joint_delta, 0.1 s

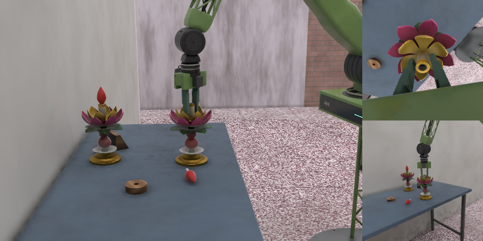R joints 1 37 119 0 24 59, 743 -12 939, 0 0 -100, -87 -50 0, 34. Torso joints 678. Base. Camera 1171 1495 1333, -24 -93 -26, -97 26 -2

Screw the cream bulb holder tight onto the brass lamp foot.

R500500500500501304500 B500500500
